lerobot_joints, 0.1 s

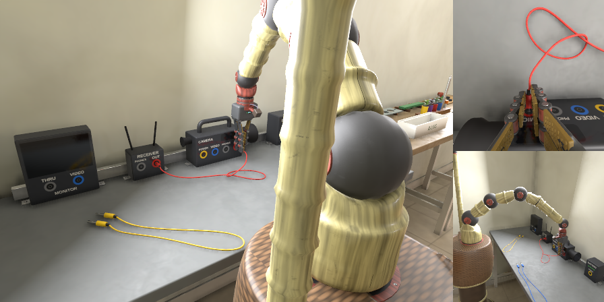R joints 24 49 15 63 1 50 -26, 727 -307 64, 5 0 -100, -1 100 0, 10. Torso joints 283. Base. Camera -198 391 529, 76 -52 -39, -55 -83 2
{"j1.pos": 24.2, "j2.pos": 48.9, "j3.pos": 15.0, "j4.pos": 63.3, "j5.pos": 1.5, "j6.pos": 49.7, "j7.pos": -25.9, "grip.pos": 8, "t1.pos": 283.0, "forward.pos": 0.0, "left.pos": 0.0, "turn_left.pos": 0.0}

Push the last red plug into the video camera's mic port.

{"j1.pos": 24.1, "j2.pos": 49.2, "j3.pos": 14.9, "j4.pos": 63.0, "j5.pos": 1.5, "j6.pos": 49.7, "j7.pos": -25.9, "grip.pos": 0, "t1.pos": 282.9, "forward.pos": 0.1, "left.pos": 0.0, "turn_left.pos": 0.0}
